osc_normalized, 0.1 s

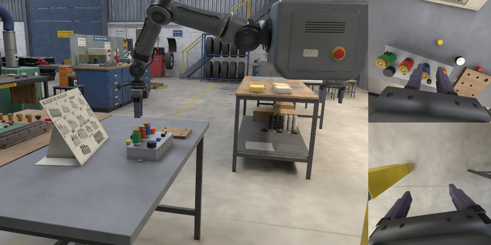R 518 -289 205, 0 0 -100, 0 100 0, 94. L 218 706 164, 0 -1 -100, 100 -2 0, 36. Base. Camera -1269 420 485, 97 5 -23, 5 -100 2

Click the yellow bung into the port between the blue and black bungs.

[0.000, 0.000, 0.000, 0.000, 0.000, 0.000, -1.00, 0.055, 0.100, -0.108, -0.009, 0.015, 0.051, 0.24, 0.000, 0.000, 0.000]
